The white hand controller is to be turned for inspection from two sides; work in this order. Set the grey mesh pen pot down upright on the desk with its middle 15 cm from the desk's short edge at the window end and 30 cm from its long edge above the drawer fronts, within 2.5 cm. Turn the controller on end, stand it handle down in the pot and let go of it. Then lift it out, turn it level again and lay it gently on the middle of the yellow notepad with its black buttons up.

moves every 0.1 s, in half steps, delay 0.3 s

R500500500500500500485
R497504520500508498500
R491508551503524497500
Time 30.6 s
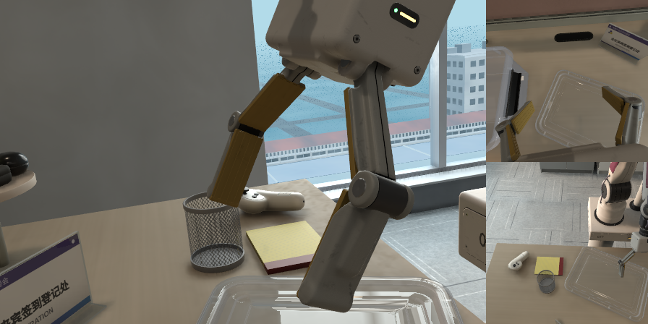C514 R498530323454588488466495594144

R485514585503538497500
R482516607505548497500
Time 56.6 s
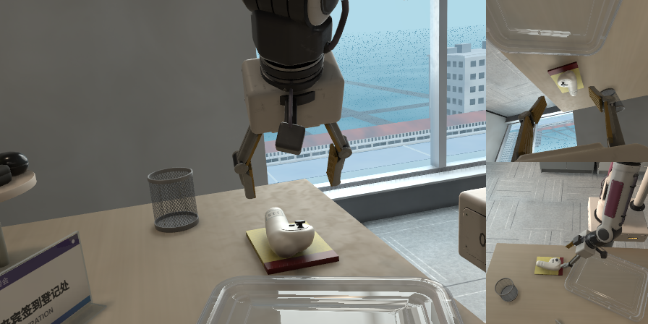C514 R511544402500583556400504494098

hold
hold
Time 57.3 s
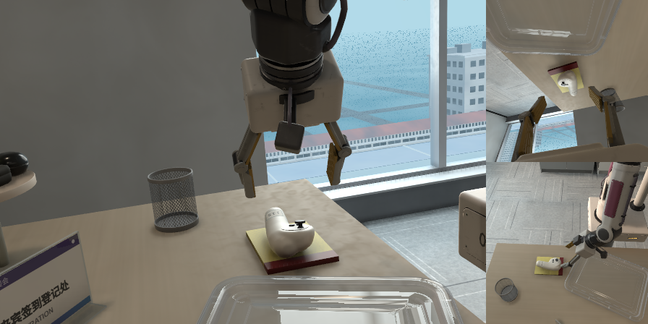C514 R511545402500583556400504494098

done
